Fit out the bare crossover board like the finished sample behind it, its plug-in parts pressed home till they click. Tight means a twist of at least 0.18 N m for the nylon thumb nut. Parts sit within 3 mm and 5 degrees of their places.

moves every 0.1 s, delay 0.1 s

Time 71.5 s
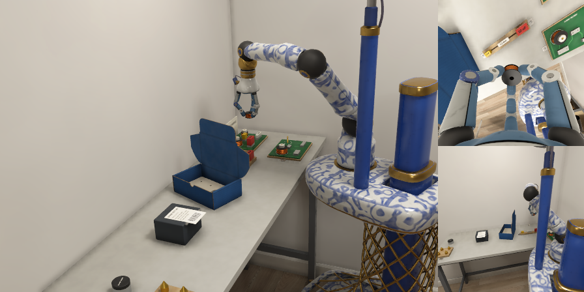C521 R526648709499600500600501504030t500479646i520512646m480512646e572583641

R535526549
R535526549
R534525550e487501531
R534525550500501500500
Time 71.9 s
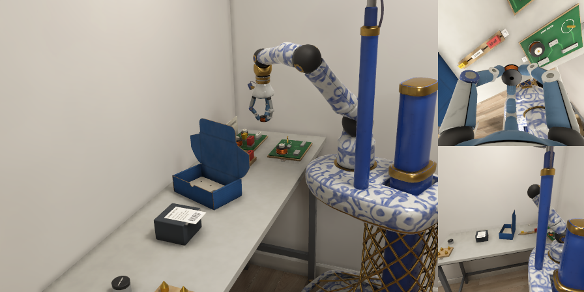C521 R544661733499600499600501504030t500479646i520512646m480512646e569582654

R534527549
R535527549
R534528549e487511543
R533530548501500499500e486515545
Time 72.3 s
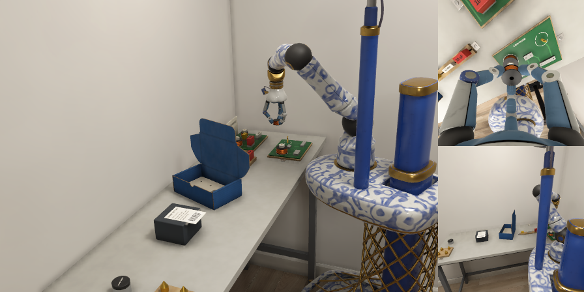C521 R560674753499600499600501503030t500479646i520511646m480512646e564585673

R530532544e489517545
R526532538e493517541
R517528525e495515529
R508522512e495511516
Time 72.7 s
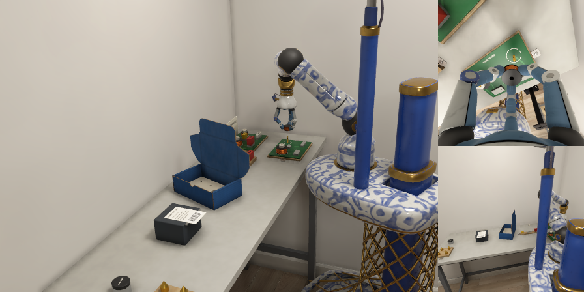C521 R570687766499600499600501503030t500479646i520511646m480512646e561592690

R502512504
R501504501t500518492i475487486m523486487
Rt500515493i478488488m520488489
Rt500512495i482491491m517490492
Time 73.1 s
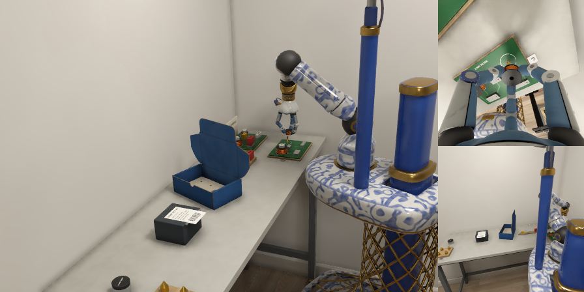C521 R570689766499600500600501503030t500478646i520512646m479512646e560594692

R499500500i482490491
R496502499502500500500
R493503498503500500500
hold
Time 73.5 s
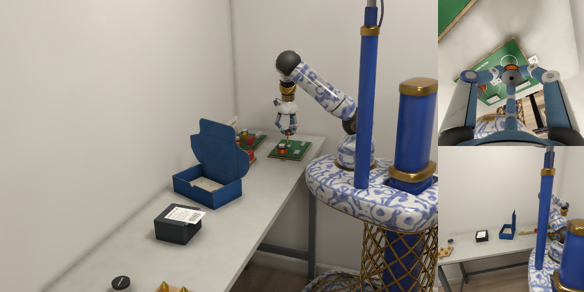C521 R568690766499600502600501503030t500478646i520512646m479512646e560594690

hold
R500500500
hold
hold
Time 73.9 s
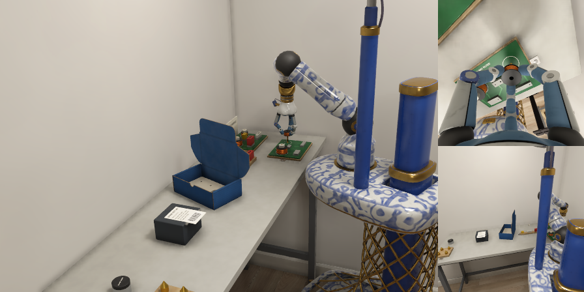C521 R568690766499600502600501503030t500478646i520512646m479512646e559594690

hold
R501500501t500515493i479488488m521489488
R501501501499500500500t500517492i477487487m523488487
R500503500t500518492i476486486m524487486
R500504500
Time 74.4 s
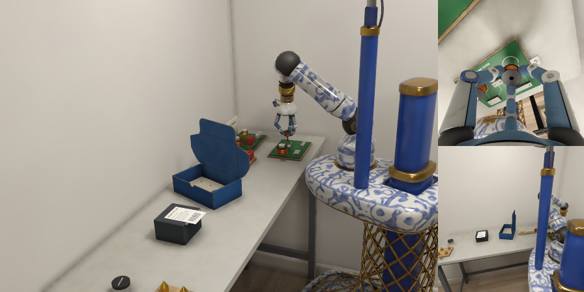C521 R568691766499600501600501503030t500478646i520512646m480512646e559594691

R500505500
R500507500
R500512500
R500515500
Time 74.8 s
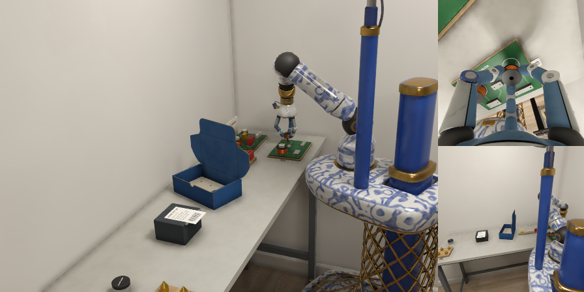C521 R568695766499600501600501503030t500478646i520512646m480512646e559596692

R500513500
R500509500
R500506500
R500504500
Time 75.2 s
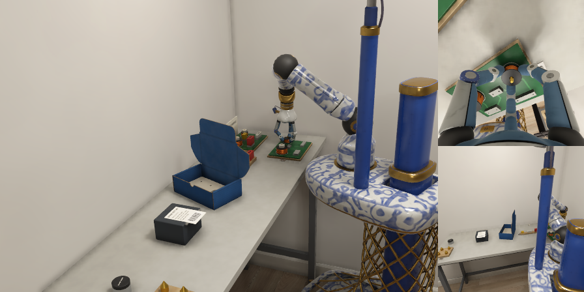C521 R568700766499600501600501503030t500478646i520512646m480512646e558598694

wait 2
Rt500514494i481489490m519490490
Rt500505498i493496497m507496497
Rt500499500i501500500m499500500
Rt500499500i501501500m499500500
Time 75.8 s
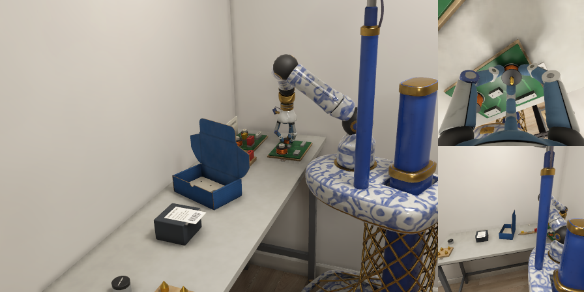C521 R568700766499600501600501503034t500477646i522513647m478513646e558598694

Rt500498500i501501500m499501500
Rt500498500i501501500m499501500
Rt500493500i504502500m495503500
Rt500493500i506503500m493504500
Ri505503500m495502500
R501499500m498501500
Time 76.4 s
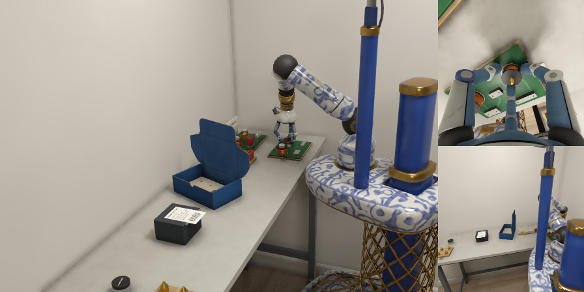C521 R568700766499600501600501503045t500470647i526515647m473516646e558598694

R501498500t500499500
R500490500
R498480499500499500500
R490473496500492500500
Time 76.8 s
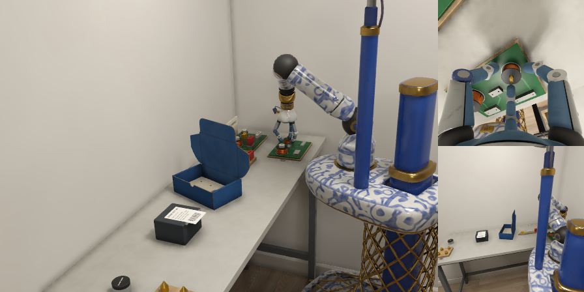C521 R568697766499600501600501503049t500468647i528516647m472516646e559596692

R479472492500484500500
R465475487500474500500e504489481
R454480482500465501500e503492481
R450486481501461501500
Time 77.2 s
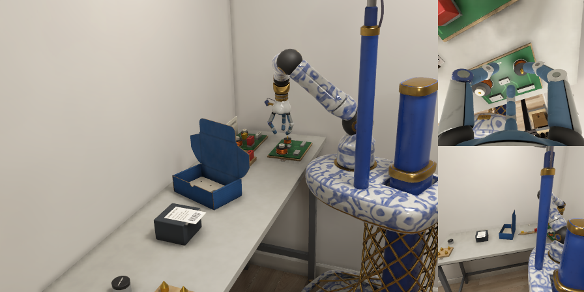C521 R553685761498600502591501541049t500468647i528516647m472516646e561591684

R451491482501460500500
R453494483501459500500
R454496484501459500500
R456497484501459500500
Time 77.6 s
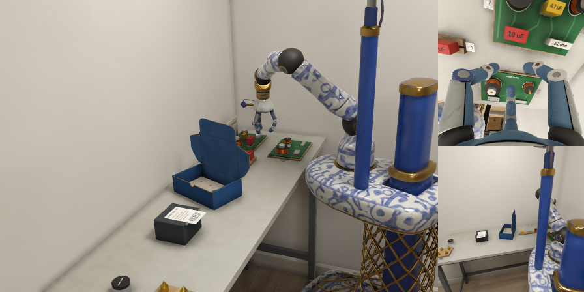C521 R534682755497600502557500582049t500468647i528516647m472516646e561590681

R457498484501459500500e495505499
R457498483501460500500e493507499
R456499483501460500500e492509501
R456501483502459500500
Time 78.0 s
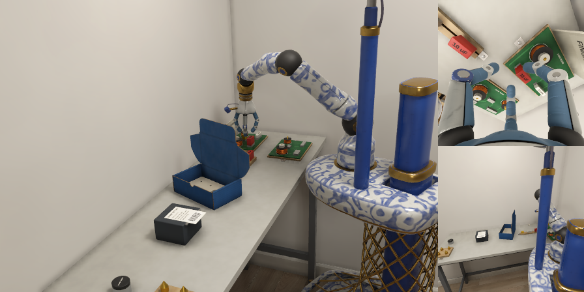C521 R515680749496600502497498600049t500468647i528516647m472516646e558593681

R454502483502459500500
R451504481502459500500
R450508481502460500500
R454514483502465500500
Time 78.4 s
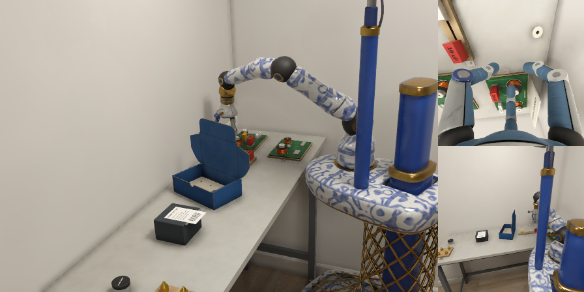C521 R490682741495600503433494574049t500468647i528516647m472516646e552602684

R461520486502471500500
R475522492502480500500
R489520498501488500500
R498511500
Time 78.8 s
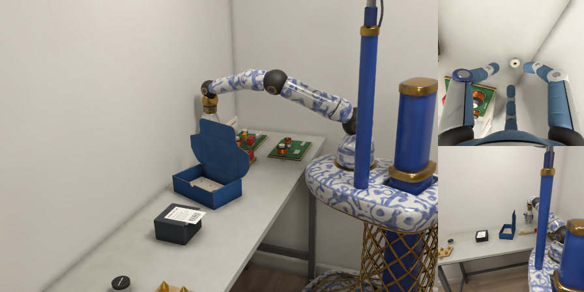C521 R479690737495600504413494550049t500468647i528516647m472516646e546613687

R500503500500499501500
hold
hold
R498509503t500503500i497498500m502499500
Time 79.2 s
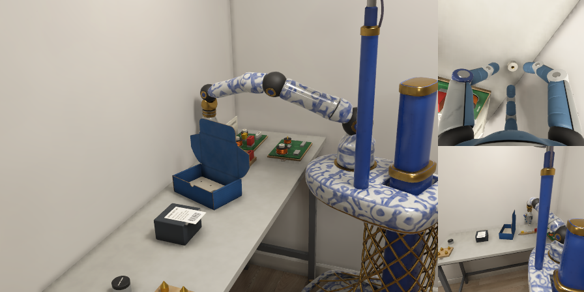C521 R479692737494600504412493547049t500468647i528516647m472516646e546612687

R496517506t500505500i495497500m504498500
R496520506
R497519504t500501500i498499500m501499500
R498515502t500504499i494497498m505497499
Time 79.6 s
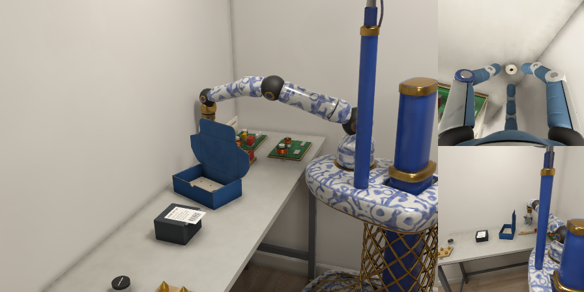C521 R477699739494600503412493547040t500473647i524514647m475515646e545619690

R499511501t500501500i499500500m502499500e497507498
R500505500t500500501
Rt500498501i502501501
hold
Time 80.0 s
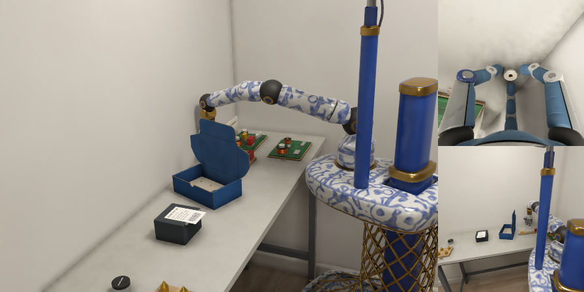C521 R477703740494600504412493547037t500474647i523514647m477513646e544620690

Ri501500500
Rt500503500i497498500m502499500
Rt500505500i495497500m504498500
Rt500505500
Rt500505500i495497500m504498500
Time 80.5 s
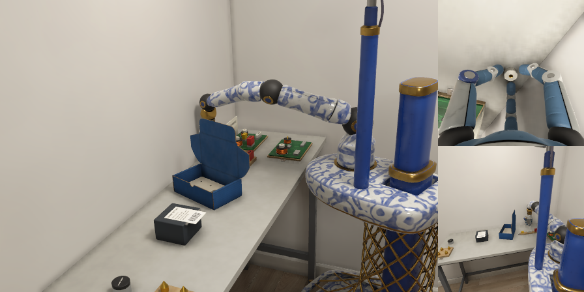C521 R477703740494600504412493547028t500479647i519511647m480512646e544620690

Rt500505500i495497500m504498500
Rt500505500i495497500m504498500
Rt500505500i495497500m504497500
Rt500503499i496497498m503498499
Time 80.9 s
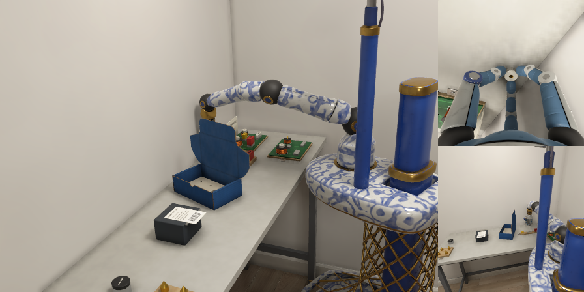C521 R477703740494600504412493547022t500482647i516510648m482511647e544620690

Rt500509495i488493493m511493494
Rt500515492i481489488m518489489
R501498500t500516491i480488487m520489488
R503489501500499500500
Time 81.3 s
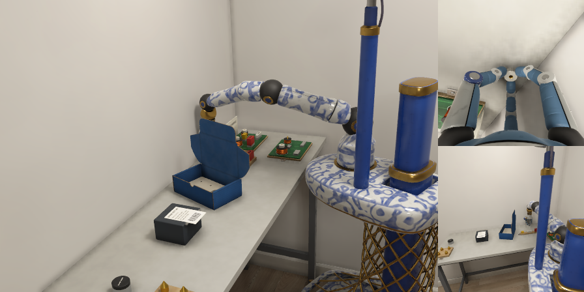C521 R477702740494600504412493547019t500483646i514509646m484510646e544620689

R508479502500496500500m519489489
R524471508500488500500
R540469514499480500500
R552473518499474499500
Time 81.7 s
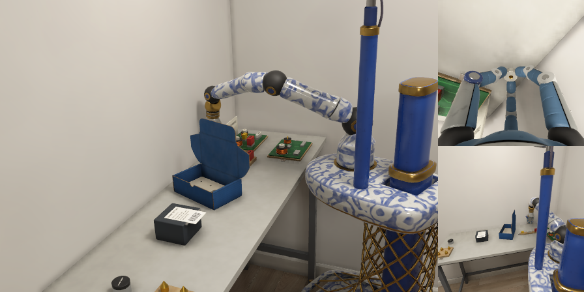C521 R487691743493600502405492531019t500483646i514509646m484510646e550606689

R557479520499470499500
R560484521499466499500e533464511
R562487522500464499500
R562491522500463498500
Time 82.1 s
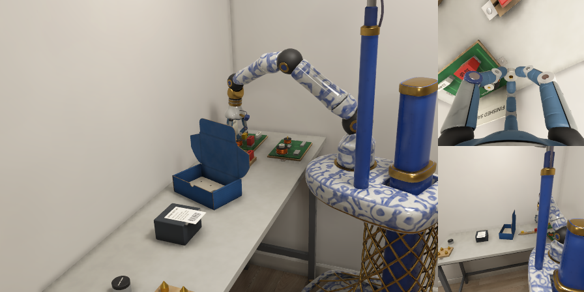C521 R516683751492600499403492475019t500483646i514509646m484510646e565589693

R563494522499462498500
R562496522499462499500
R562497521499463499500
R562499521500465499500e527490513
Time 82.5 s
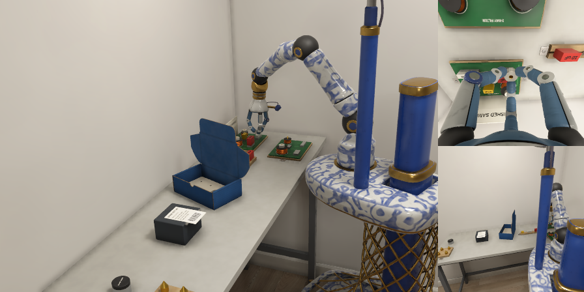C521 R541682758494600495427492432019t500483646i514509646m484510646e581580700

R561502521500468499500e524493512
R555507518499473499500e520496514
R546512516499478499500e515500514
R529517511500485500500
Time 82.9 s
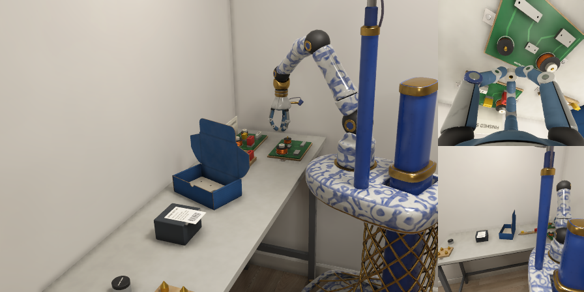C521 R567686766496600492464491407019t500483646i514509646m484510646e591579705

R512518504500492500500
R503511501501497499500
hold
R500500499500500500500
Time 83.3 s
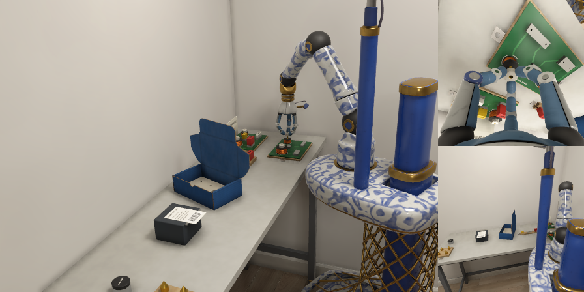C521 R569690766497600493469492405019t500483646i514509646m484510646e591580708

R500500500
hold
hold
R501501500501500501500
